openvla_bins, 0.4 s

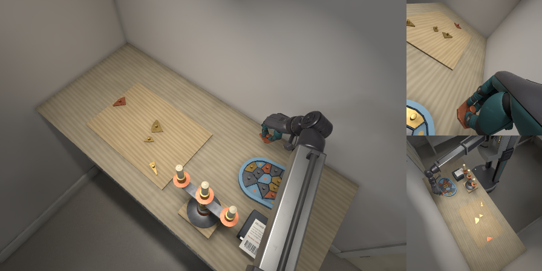R 250 2 917, -1 48 88, -65 -67 36, 8, tips 15 37 122, 24 62 123, 7 59 123, -8 30 72, -17 31 65. Base. Camera 971, 1 -49 -87

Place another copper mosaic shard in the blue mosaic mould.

128 172 153 128 101 78 12 128 128 128 128 128 128 128 128 128 128 128 128 128 128 128 128 128 128
